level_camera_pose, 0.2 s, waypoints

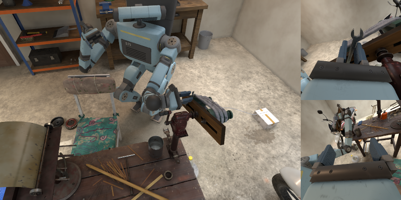R -333 559 1036, 53 7 -84, -82 27 -50, 94. L 186 600 589, 98 -3 21, 21 37 -90, 22. Camera 1731, 0 73 69, 100 0 0
R417640509553507416418527450094 L546650397598497521521537410022

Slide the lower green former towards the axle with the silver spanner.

L549648397598500522521537409022
